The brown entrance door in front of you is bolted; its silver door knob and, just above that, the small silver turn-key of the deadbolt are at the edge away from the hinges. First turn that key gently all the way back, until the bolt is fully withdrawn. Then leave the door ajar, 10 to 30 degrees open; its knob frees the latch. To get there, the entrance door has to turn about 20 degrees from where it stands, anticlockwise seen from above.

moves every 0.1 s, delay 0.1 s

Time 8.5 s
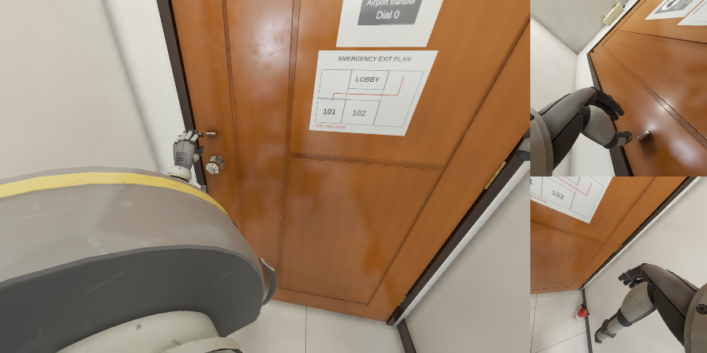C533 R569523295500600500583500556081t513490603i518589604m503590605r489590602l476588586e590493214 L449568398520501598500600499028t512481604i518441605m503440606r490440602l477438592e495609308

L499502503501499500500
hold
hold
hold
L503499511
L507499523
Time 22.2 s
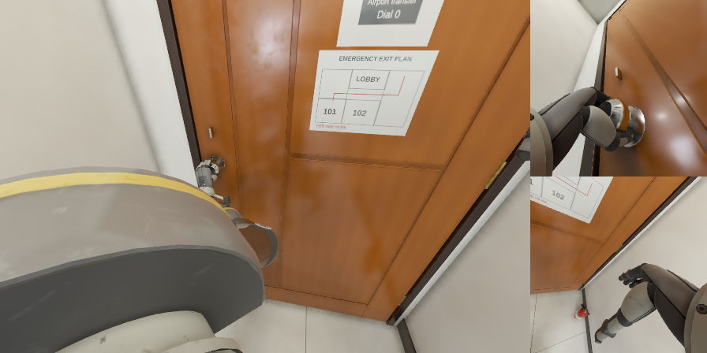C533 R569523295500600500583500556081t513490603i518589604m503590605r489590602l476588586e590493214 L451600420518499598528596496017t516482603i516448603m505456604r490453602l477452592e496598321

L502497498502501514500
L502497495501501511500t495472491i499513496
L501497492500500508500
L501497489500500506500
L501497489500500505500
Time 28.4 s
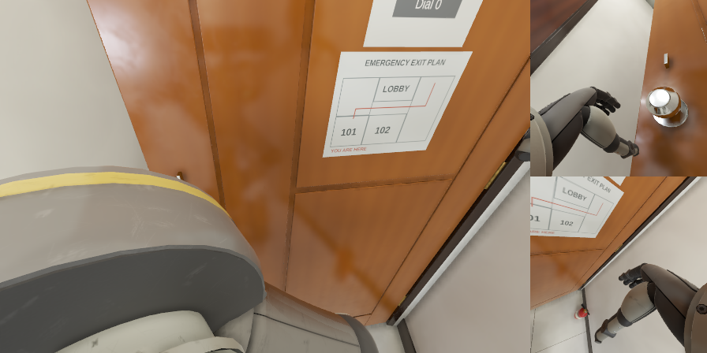C533 R569523295500600500583500556081t513490603i518589604m503590605r489590602l476588586e590493214 L441613327486500599566574509065t513500605i517422605m504422605r490421602l477421590e530600276

hold
hold
hold
hold
hold
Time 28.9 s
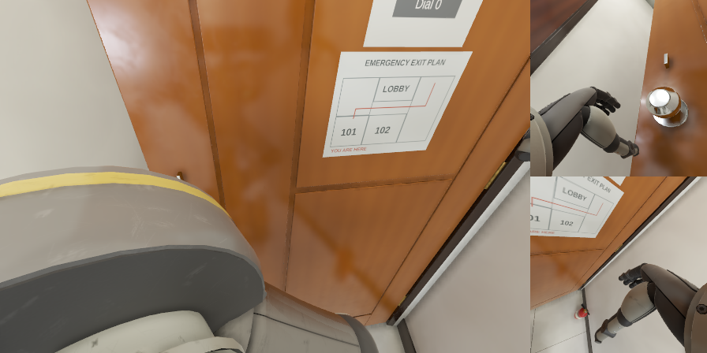C533 R569523295500600500583500556081t513490603i518589604m503590605r489590602l476588586e590493214 L441613327486500599566574509065t513500605i517422605m504422605r490421602l477421590e530600276

done
